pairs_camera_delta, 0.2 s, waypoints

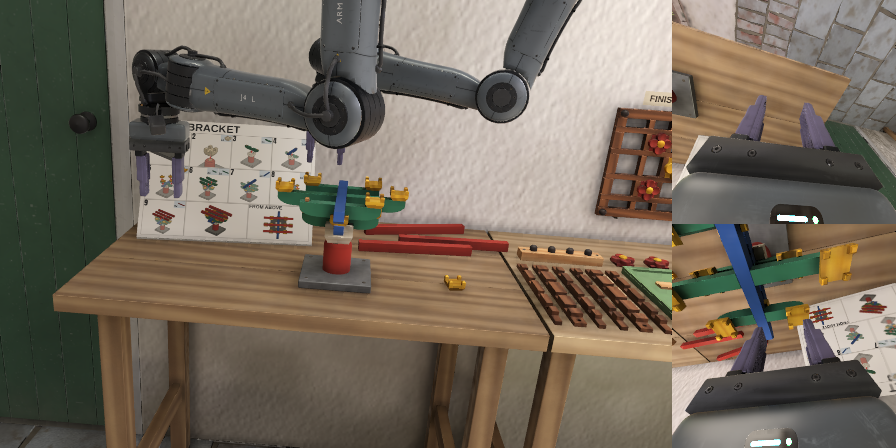R -23 -144 1234, -7 86 50, -100 -8 1, 53. L -317 -63 1054, -7 95 32, -100 -5 -7, 49. Base. Camera 508, 7 -95 -32

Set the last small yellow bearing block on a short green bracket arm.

R: position x=+45 y=-3 z=-18 rotation rx=+0.1 ry=-0.8 rz=-0.4 | L: position x=+1 y=+0 z=+0 | base forward=+0 left=+0 turn_left=+0.0
